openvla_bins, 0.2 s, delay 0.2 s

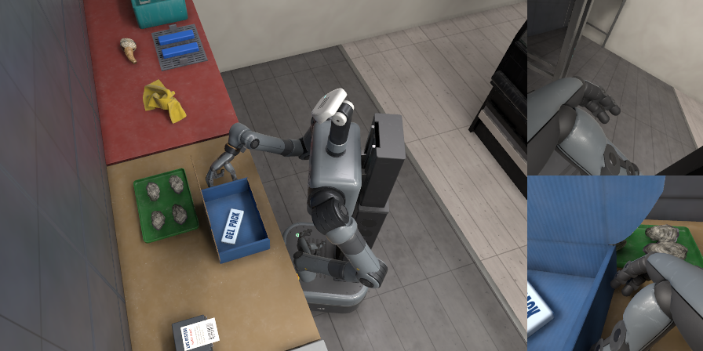R -163 38 1755, 16 93 32, -97 20 -10, 75, tips 17 1 123, 28 92 125, 6 93 125, -13 40 67. L 239 288 1981, 67 -24 70, 70 52 -49, 65, tips 17 -6 124, 27 -87 125, 6 -87 124, -13 -40 67. Base. Camera 2343, -2 -56 -83

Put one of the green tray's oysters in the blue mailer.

133 142 119 128 128 128 200 128 128 128 128 128 128 128 128 128 128 128 128 128 128 128 128 128 128 175 128 128 128 128 128 128 128 128 128 128 128 128 128 128 128
